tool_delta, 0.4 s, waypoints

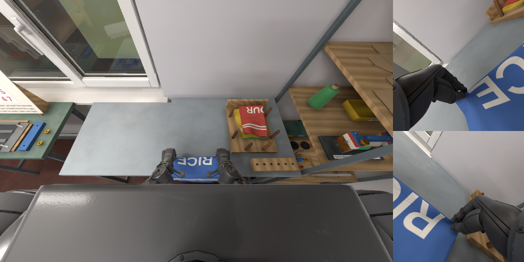R 119 700 220, 1 97 25, 1 -25 97, 0, tips 12 30 106, 20 41 105, 5 42 106, -8 36 47, -18 35 43. L -125 701 222, 0 97 25, 0 25 -97, 0, tips 11 -32 105, 21 -38 104, 1 -41 105, -9 -36 47, -18 -35 43. Base. Head 0 62. Camera 761, 0 88 47, 100 0 0

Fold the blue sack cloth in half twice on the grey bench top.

R493594552526501500500t503523491i497492496m499490495r500499501l501499500 L510406553474500501500t504479491i495508497m502508495r500500500l500500500 B500500500
